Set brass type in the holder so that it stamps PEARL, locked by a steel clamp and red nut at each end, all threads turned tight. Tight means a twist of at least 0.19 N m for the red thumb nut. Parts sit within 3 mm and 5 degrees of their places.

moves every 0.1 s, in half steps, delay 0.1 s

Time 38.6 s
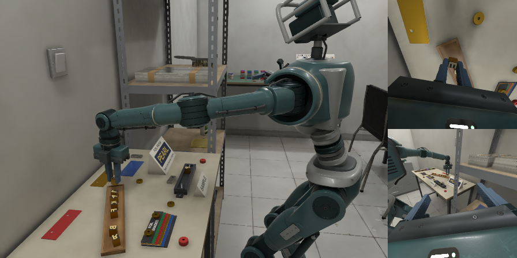C518 R584562624422507437438475574110e667603614 L431620478500600500592500462020e499551446

L588486537501490498500
L596498540501490498500
L596500540500490497500
L594500539500490497500
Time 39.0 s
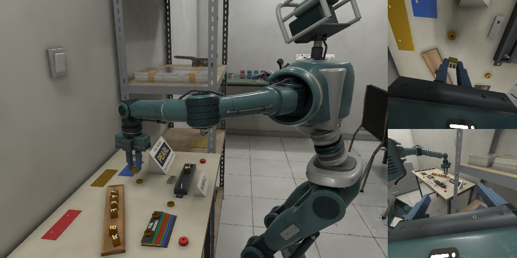C518 R584562624422507437438475574110e667603614 L450615485499600500595501468020e505548434

L593500540501490498500e513494480
L594500539500490500500
L596502540500490500500
L591508539500490497500
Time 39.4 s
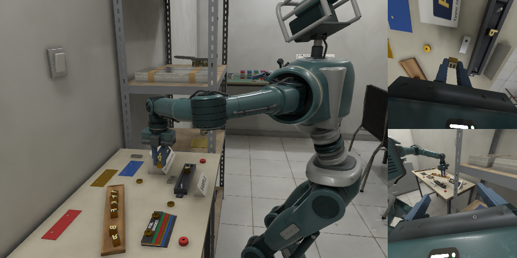C518 R584562624422507437438475574110e668602613 L470615494499600500597501475020e508547429

L586514537500490497500
L569524529
L546528519501496498500
L525520510
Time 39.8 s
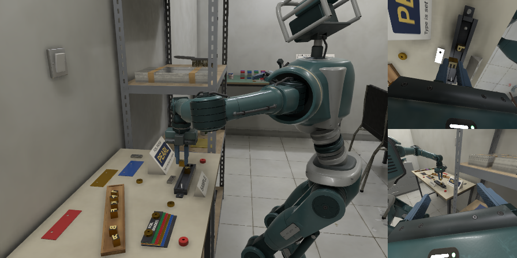C518 R584562624422507437438475574110e668603613 L489618502500600500598500482020e507548430

hold
hold
hold
hold
L495510496499500502500
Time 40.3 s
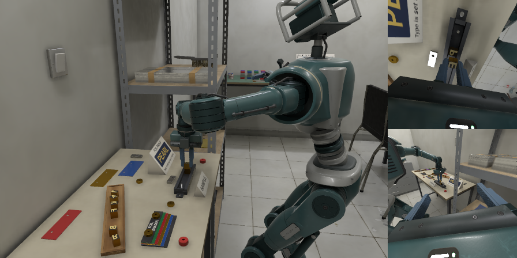C518 R584562624422507437438475574110e668602613 L492620503501600500599500483020e507549431

L494520495
L497524498
L498522499
L499514502e495498506
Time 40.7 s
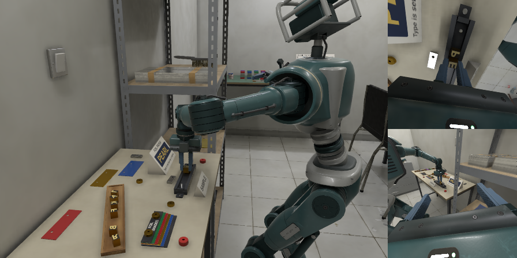C518 R584562624422507437438475574110e668602613 L491625503500600500599500483020e506550431

L500508503
L500506503
L500506503
L500508503
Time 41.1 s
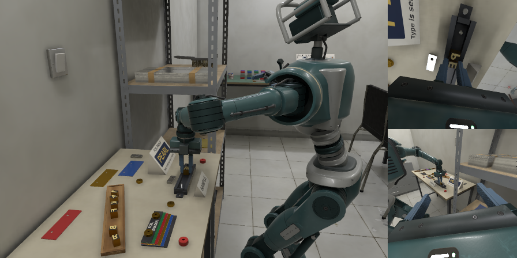C518 R584562624422507437438475574110e667603614 L491627503500600500598500483020e506550432

L499508502
hold
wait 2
L498504499498500499512
hold
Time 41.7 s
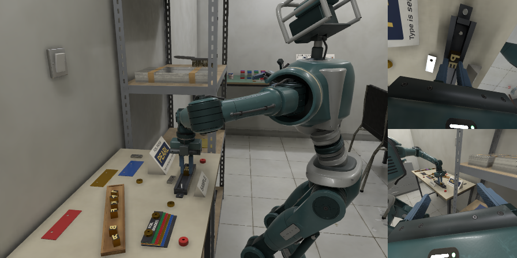C518 R584562624422507437438475574110e667603614 L491627503500600500598500483020e506550433

hold
hold
L500486500
L500460500
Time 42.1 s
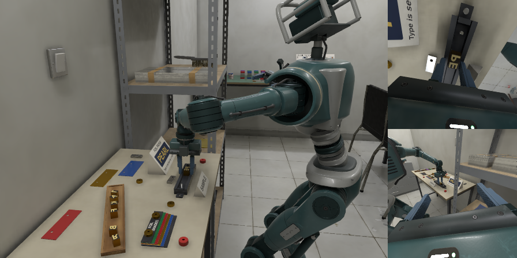C518 R584562624422507437438475574110e667603614 L491628503501600499598499483032e505551433

L486442489502504501500
L461440469500510500500
L436456452500514500500
L422482444500518500500
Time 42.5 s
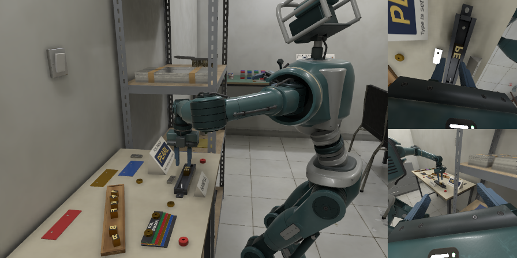C518 R584562624422507437438475574110e667603614 L487617500500600499598500479032e508548429

L419496438500520500500
L416500436500520500500
L416500436499522502500
L414500438499522502500e498494503
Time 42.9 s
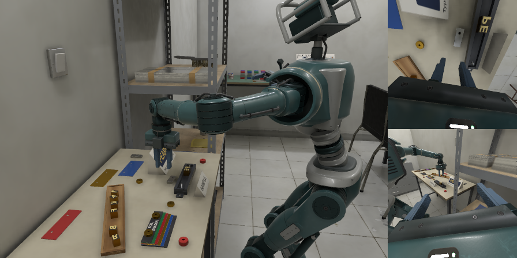C518 R584562624422507437438475574110e667603614 L469615487501600500594499466032e511548425

L416500439500520503500e494496511
L414502438500522503500e489500517
L416504439500522500500e483500525
L417504440500520500500
